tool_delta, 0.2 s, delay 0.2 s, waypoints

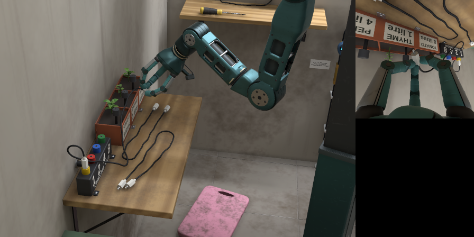R -89 821 1492, -69 69 -23, -7 -37 -93, 4, tips 0 -7 147, 17 10 152, -4 3 148. Base. Camera 955, 1 53 85, 100 -2 0

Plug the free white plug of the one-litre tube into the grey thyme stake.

R484501498495484507536t500526479i456474458m533481465 B500500500
